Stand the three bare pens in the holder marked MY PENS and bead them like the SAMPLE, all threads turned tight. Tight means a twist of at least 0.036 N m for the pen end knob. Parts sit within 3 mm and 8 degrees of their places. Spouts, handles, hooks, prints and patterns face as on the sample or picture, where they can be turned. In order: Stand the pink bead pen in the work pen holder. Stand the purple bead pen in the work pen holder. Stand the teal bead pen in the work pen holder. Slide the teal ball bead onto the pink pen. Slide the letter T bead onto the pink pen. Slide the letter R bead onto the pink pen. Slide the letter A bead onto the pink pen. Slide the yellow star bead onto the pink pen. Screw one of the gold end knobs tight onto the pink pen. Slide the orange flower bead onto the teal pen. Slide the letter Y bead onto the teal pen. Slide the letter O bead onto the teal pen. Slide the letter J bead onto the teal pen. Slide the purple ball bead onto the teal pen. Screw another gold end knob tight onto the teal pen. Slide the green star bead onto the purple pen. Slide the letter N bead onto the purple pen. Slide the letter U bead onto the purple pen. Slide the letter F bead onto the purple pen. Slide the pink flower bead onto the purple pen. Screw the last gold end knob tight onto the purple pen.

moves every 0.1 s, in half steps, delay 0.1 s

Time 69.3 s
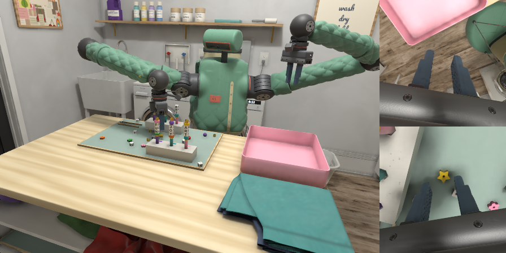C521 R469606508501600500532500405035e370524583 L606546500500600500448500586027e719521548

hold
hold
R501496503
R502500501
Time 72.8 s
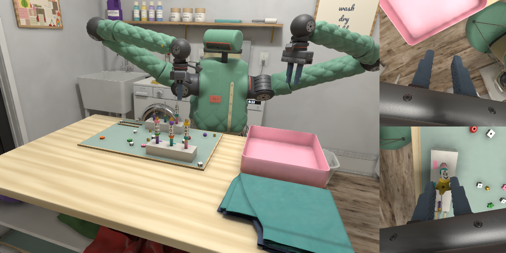C521 R489573524500600500498500400023e382499588 L606546500500600500448500586027e719521548

hold
R490508502
R479516502
R481520503
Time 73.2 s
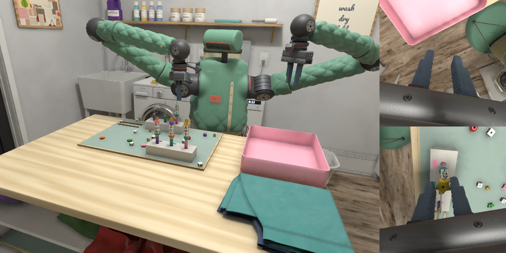C521 R488574524500600500498500400023e380501588 L606546500500600500448500586027e719521548

R489518504
R498520505
R502518505
R502510505
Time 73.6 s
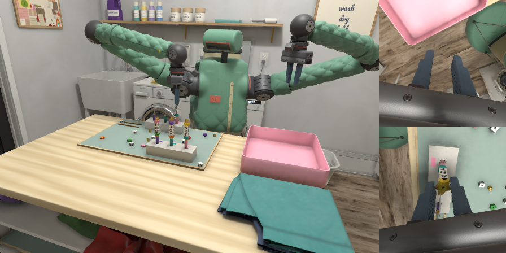C521 R486579525500600500498500400023e379503588 L606546500500600500448500586027e719521548

hold
hold
R499498502
hold
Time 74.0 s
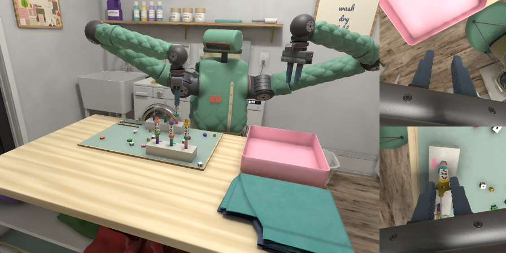C521 R486579525500600500498500400023e379503588 L606546500500600500448500586027e719521548

hold
hold
hold
R501498503498500499510
R501498503498500499509
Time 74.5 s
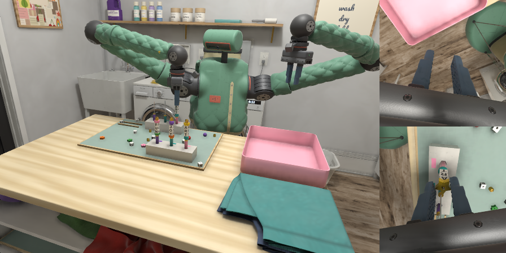C521 R486580525500600500498500400031e379503588 L606546500500600500448500586027e719521548

hold
hold
R499486502500496500500
R497468501500492500500
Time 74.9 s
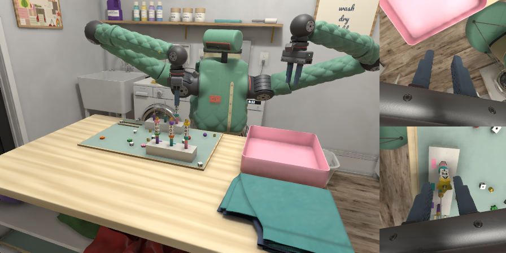C521 R486579525500600500499500400032e379504589 L606546500500600500448500586027e719521548

R490460493500484500500
R477470479500474500500
R466488467500466500500e484532486
R466508469500464500500e483536484
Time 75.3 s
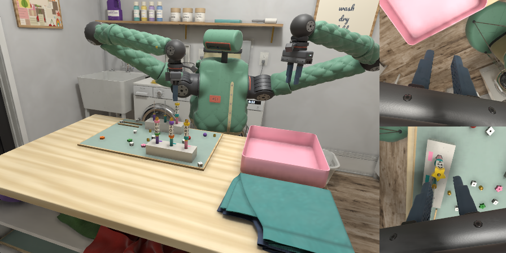C521 R482573521500600500516500401032e377507590 L606546501500600500448500586027e719521548

R468524473500462500500e487536481
R469534471499460502500e485538480
R465544467499458502500
R457556459500458500500
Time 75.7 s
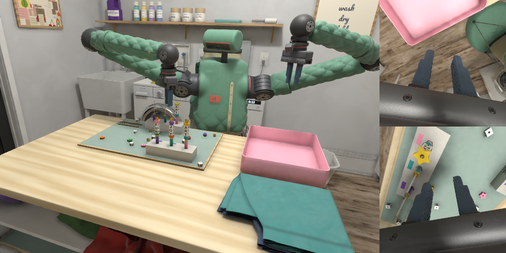C521 R475580514500600500543500410032e373515587 L606546500500600500448500586027e719521548

R452566455500460500500
R450572451500460500500
R450572451497460501500
R448576450497460501500
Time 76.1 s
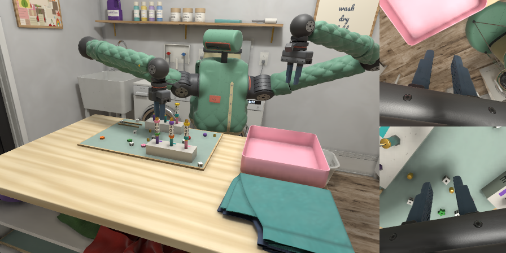C521 R465595504500600501567500426032e369525585 L606546500500600500448500586027e719521548

R452570455498462499500e489544480
R459560460500466500500e492536479
R473540473499478502500
R488516488499490502500
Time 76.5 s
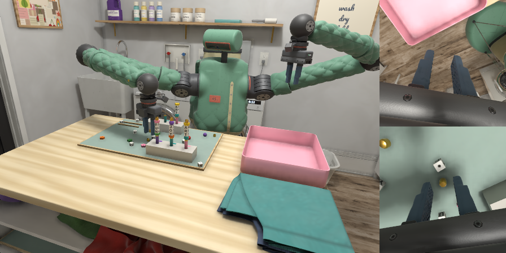C521 R457608496500600501582500443032e367532582 L606546500500600500448500586027e719521548

hold
R501494503
hold
hold
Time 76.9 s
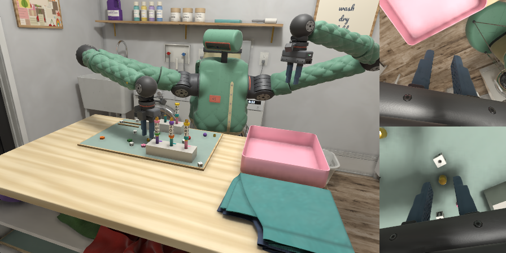C521 R456608495500600500583500444032e367533582 L606546501500600500448500586027e719521548

R502508501
R501518503
R501522503
R501518503
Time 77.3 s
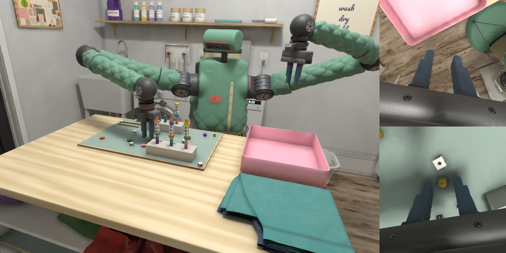C521 R456612495500600500583500444032e367533582 L606546500500600500448500586027e719521548

R501510503
hold
hold
R501498503500500500477
hold
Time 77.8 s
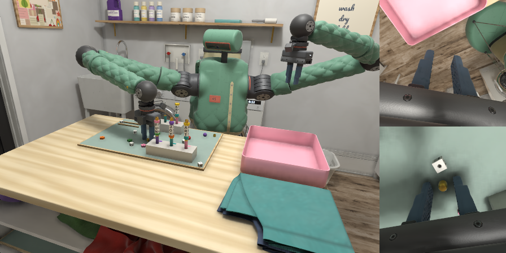C521 R456613495500600500583500444032e367534581 L606546500500600500448500586027e719521548

hold
hold
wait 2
R503484503498498499500
R509468509498494499500
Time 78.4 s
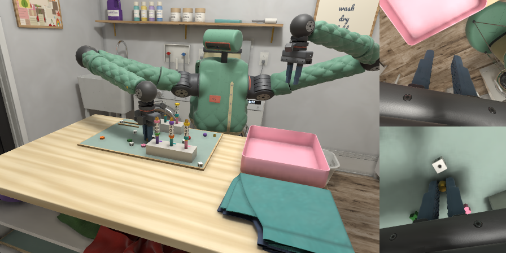C521 R456613495500600500583500444012e367534582 L606546500500600500448500586027e719521548

R521450522500482500500
R535436535500472500500
R544424544500464500500e509476500
R547420547500462500500e512472499
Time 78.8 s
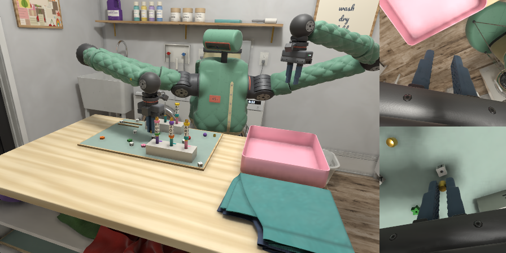C521 R462601501500600500592499460012e367530584 L606546500500600500448500586027e719521548

R546420549502462501500e512468497
R545420546502462501500e514462498
R547420547500460500500e517464497
R545424546500462500500e515466496
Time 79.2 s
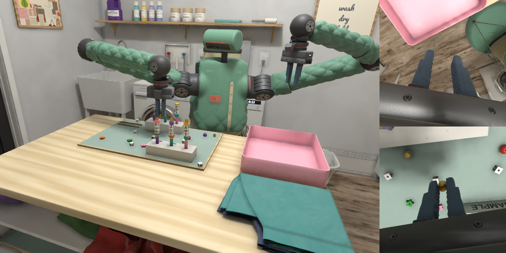C521 R471585510500600500599500486012e370523585 L606546500500600500448500586027e719521548

R541430545500462500500
R536442538500462500500
R530456531503462499500
R527462527503462499500
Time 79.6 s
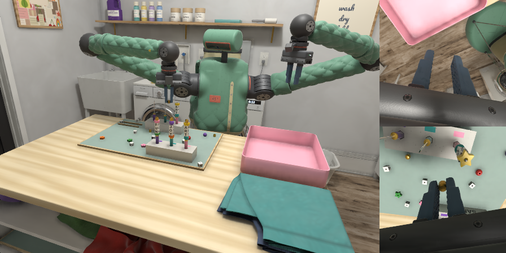C521 R479573518500600500599500514012e372517585 L606546500500600500448500586027e719521548

R528470530500464500500
R532476536500466500500
R526498529500470500500
R518520519500474500500
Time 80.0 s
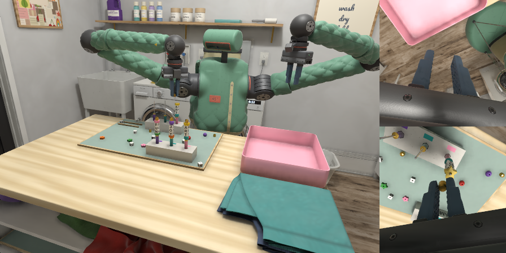C521 R485569524500600500593500537012e374514584 L606546500500600500448500586027e719521548

R509524510500484500500
hold
R501502503
hold
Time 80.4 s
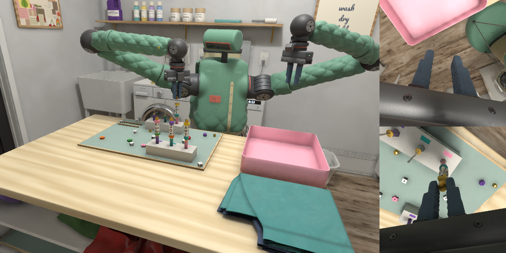C521 R486573525500600500590500544012e374514583 L606546500500600500448500586027e719521548

R501498503
hold
hold
R503508497
R505516494e503506479
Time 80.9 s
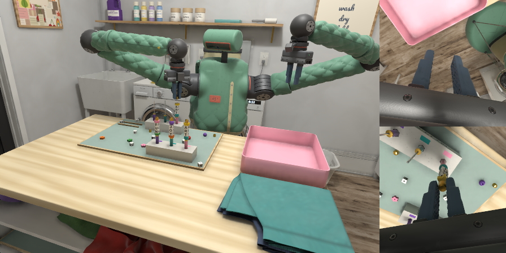C521 R486573525500600500590500544012e374514583 L606546500500600500448500586027e719521548

R504516495
R501508498
hold
hold
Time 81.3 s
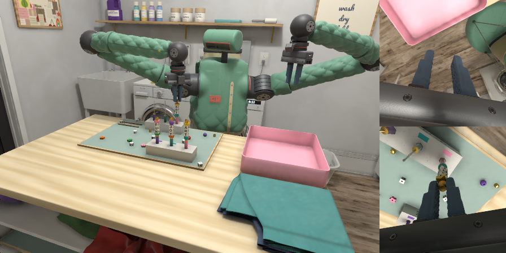C521 R487576524500600500590500544012e375515581 L606546500500600500448500586027e719521548

hold
hold
R500504500
R500508500500506500500
R501506503500544500500
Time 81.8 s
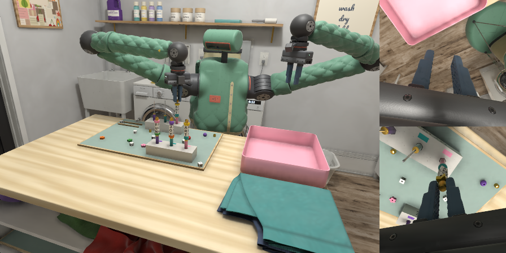C521 R487577524500600500590500543012e375515581 L606546500500600500448500586027e719521548

R500502504500586500500e509480504
R500500504498608499500
R500500504498612499500
R501500503500616500500e513468510
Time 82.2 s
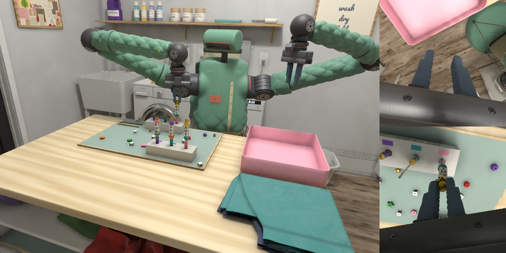C521 R487577524500600500599500487012e376510584 L606546500500600500448500586027e719521548

R499500502500616500500
R499500502500612500500
R498500504498616499500
R500500504500612500500e520462513
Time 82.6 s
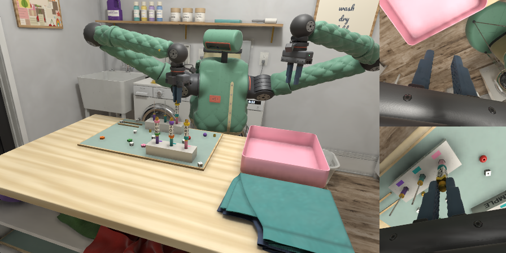C521 R487577524500600500559500420012e380503588 L606546500500600500448500586027e719521548

R500500504500614500500
R499500502500614500500
R499500502498612499500
R499500502500614500500
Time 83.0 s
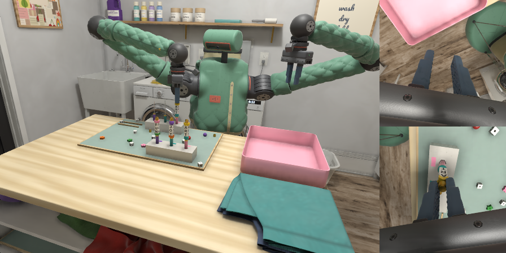C521 R486577524500600500484500401012e385494594 L606546500500600500448500586027e719521548

R499500502500616500500e542442519
R499500502500612500500
R499500502500614500500
R499500502500612500500
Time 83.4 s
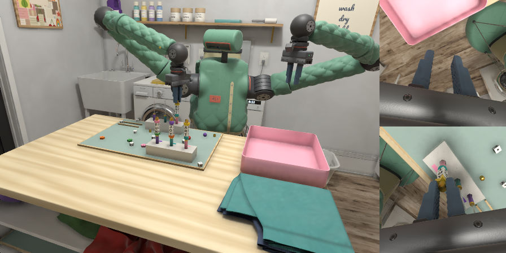C521 R486577524500600500418500443012e394482600 L606546500500600500448500586027e719521548

R499500502500614500500
R498500504500610500500
R498500504498604499500e555452514
R499500502497602501500e538470504
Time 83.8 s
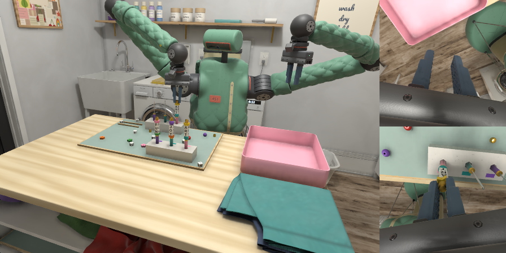C521 R486577524500600501402500519012e406469607 L606546500500600500448500586027e719521548

R499500502500602500500e518488493
R499500502500604500500e503500488
R498500504500602500500e493506486
R498500504500602500500e491506485
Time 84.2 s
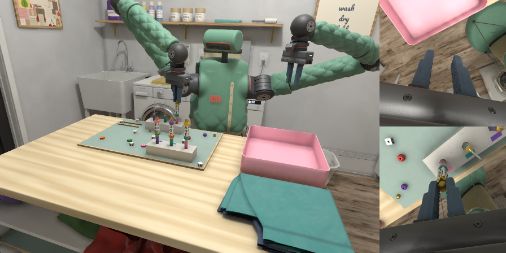C521 R487577524500600500439499580012e408468607 L606547500500600500448500586027e719521548

R498500504498602499500e500500489
R499500502500590500500e510492491
R499500502500554500500
R499500502500520500500
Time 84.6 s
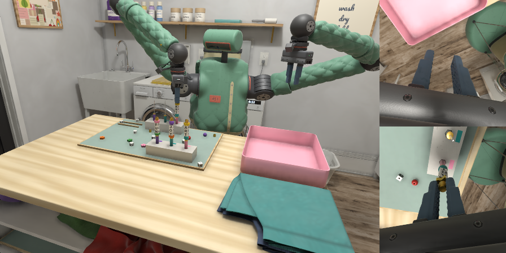C521 R486577524500600501501499600012e409467608 L606546500500600500448500586027e719521548

hold
hold
R498500504500498500510
R498500504500498500509
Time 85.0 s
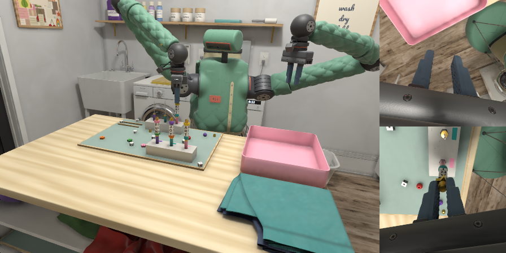C521 R486577524500600500505500600012e410466608 L606546500500600500448500586027e719521548

hold
hold
R499498502500486500500
R499498502500446500500
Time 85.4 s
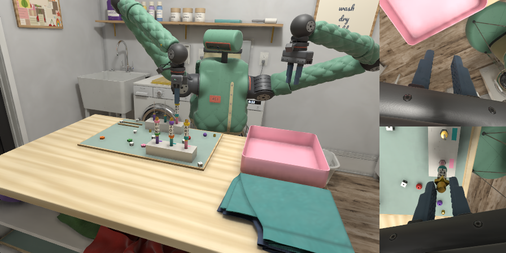C521 R486577525500600501501499600021e409467608 L606546500500600500448500586027e719521548

R499498502500410500500
R497498501501390498500
R497498501501386498500
R499498502500388500500e439572451
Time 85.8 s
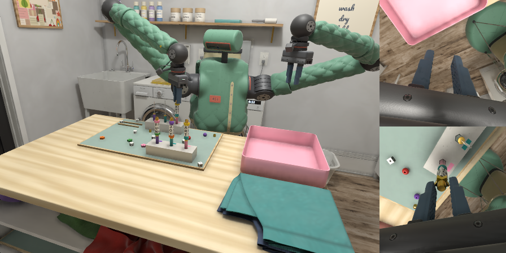C521 R486577524500600501436500577021e395480600 L606546500500600500448500586027e719521548

R501498503500390500500
R501498503500388500500
R499498502500390500500
R499498502500388500500e469554462
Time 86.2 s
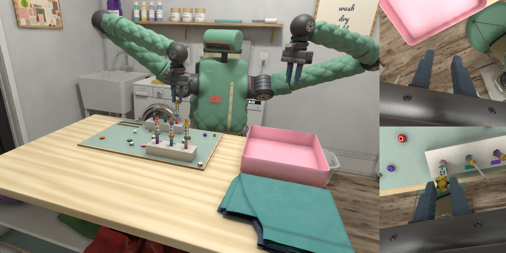C521 R486577524500600500400500508021e385493594 L606546500500600500448500586027e719521548

R499498502500390500500
R499498502500388500500
R501496503500390500500e480542467
R501496503500390500500
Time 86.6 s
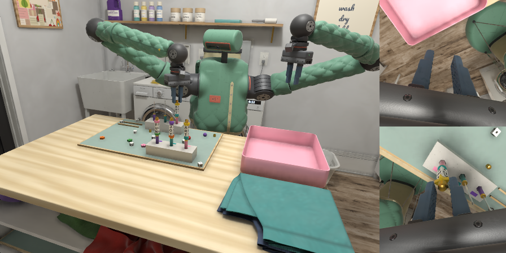C521 R486577524500600500424500435021e379503589 L606546500500600500448500586027e719521548

R501498503500388500500
R499498502500388500500e487538475
R499498502500388500500
R499498502500390500500e490534474
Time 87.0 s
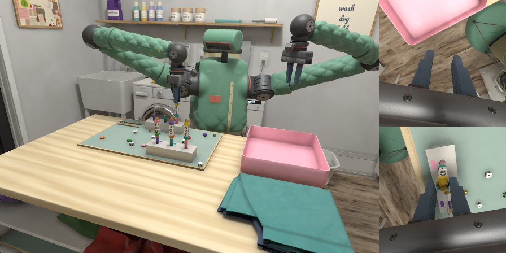C521 R486577524500600500493500400021e376511585 L606547500500600500448500586027e719521548

R501498503500388500500
R501498503500386500500e492530474
R501498503500388500500
R501498503500386500500e495530478
